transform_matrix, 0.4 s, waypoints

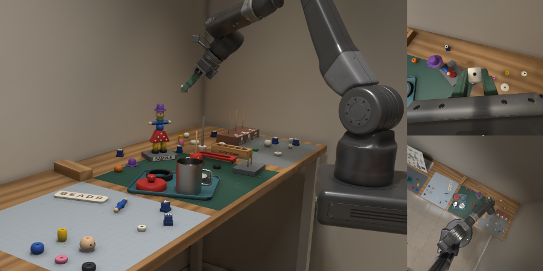R 628 -390 231, 64 3 -77, 4 -100 0, 24. Base. Camera 222 1256 458, 20 -95 -23, -98 -21 4
matrix: 0.770 0.042 0.636 0.628 0.032 -0.999 0.027 -0.390 0.637 -0.001 -0.771 0.231; gripper: 0.024
base: 0.000 0.000 0.000

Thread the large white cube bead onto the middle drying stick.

matrix: 0.772 -0.096 0.629 0.560 -0.070 -0.995 -0.065 -0.473 0.632 0.006 -0.775 0.231; gripper: 0.022
